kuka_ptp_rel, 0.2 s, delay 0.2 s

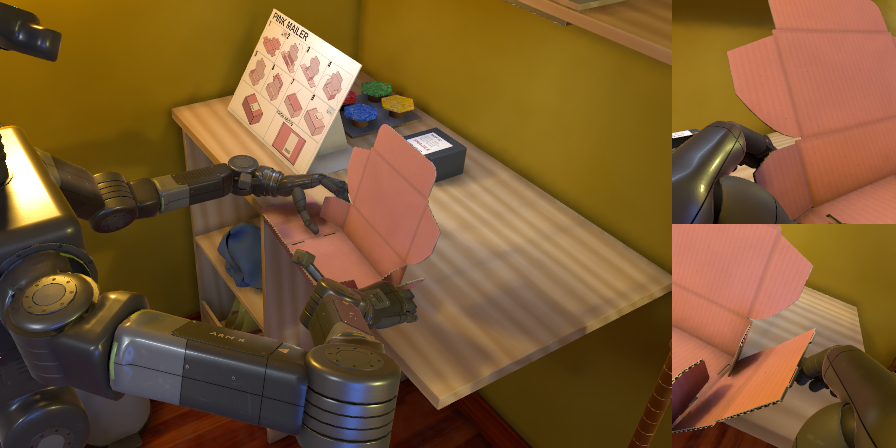R joints 96 54 -121 117 20 -39 110, 497 -163 968, 21 34 -92, 98 -1 21, 96, tips 15 -12 123, 21 102 125, 4 107 125, -13 107 121, -28 103 103. L joints 39 22 -18 51 113 -47 -60, 644 177 925, 29 -74 -61, -75 22 -62, 56, tips 49 -2 121, 21 -73 125, 5 -73 126, -12 -106 122, -28 -104 102. Torso joints 357. Base. Camera -66 -849 1797, 47 67 -58, 83 -55 4

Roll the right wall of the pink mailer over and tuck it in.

R: GRIP(95.8)
L: GRIP(59.7)
L: SET_index({index_x 2.4, index_y 4.7, index_z -0.2})
